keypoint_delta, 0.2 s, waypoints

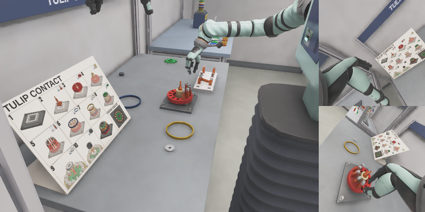R 157 418 1020, 0 100 -1, -81 0 -59, 6, tips 13 25 104, 13 53 106, 6 36 60. L -68 62 449, 0 100 0, 99 0 -17, 81, tips 13 10 103, 18 -89 104, 3 -89 105. Base. Camera 563, 0 51 86, 100 -1 0

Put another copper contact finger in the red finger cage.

R525508552500499509501499495t500500499i499500500m499501501 L500500500 B500500500
